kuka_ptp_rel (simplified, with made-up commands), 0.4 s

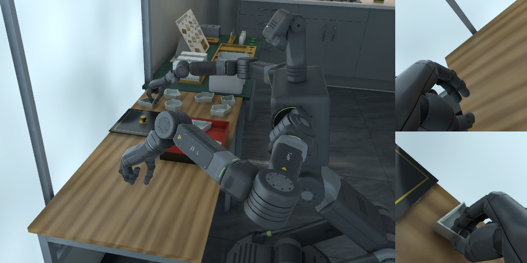R joints 80 57 -74 65 79 -36 1, 689 -440 24, 21 2 -98, 97 11 21, 0, tips 15 40 124, 24 53 125, 7 53 125, -10 41 64, -21 39 58. L joints 131 84 -107 120 77 -70 38, 466 373 166, 0 0 -100, -100 0 0, 23, tips 16 -28 125, 24 -66 125, 6 -66 125, -10 -41 66, -21 -39 59. Torso joints 174. Base. Camera 146 1173 797, 17 -86 -49, -98 -21 2

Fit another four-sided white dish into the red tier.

R: PTP_REL {A1 0.60, A2 1.56, A3 0.64, A4 2.84, A5 0.83, A6 -1.19, A7 -0.60}
R: SET_index({index_x 0.5, index_y -1.8, index_z -0.9})
R: SET_middle({middle_x 0.2, middle_y -1.5, middle_z -0.6})
R: SET_ring({ring_x 0.0, ring_y 0.5, ring_z -1.8})
R: SET_little({little_x 0.1, little_y 1.1, little_z -1.7})
L: PTP_REL {A1 0.03, A2 0.07, A3 0.02, A4 0.06, A5 0.00, A6 -0.03, A7 -0.01}
L: GRIP(22.7)
